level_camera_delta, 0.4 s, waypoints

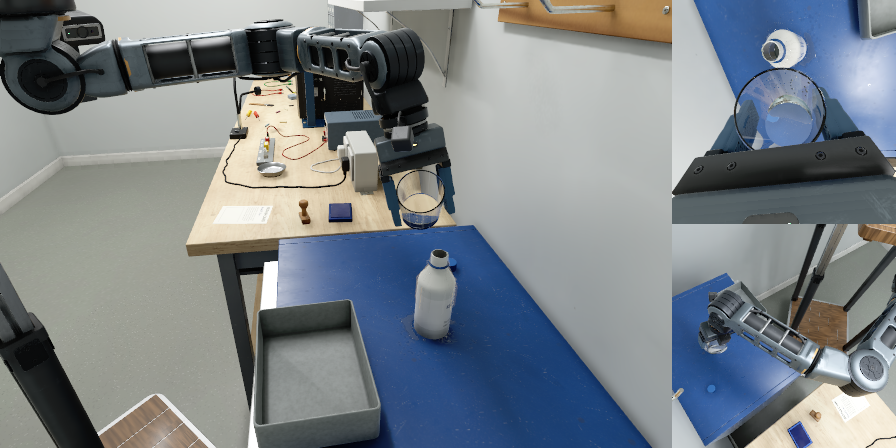R 126 295 552, 23 96 -16, -97 23 -2, 71. Camera 484, -1 50 87, 100 3 0

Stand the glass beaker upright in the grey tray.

R412516416452506514488
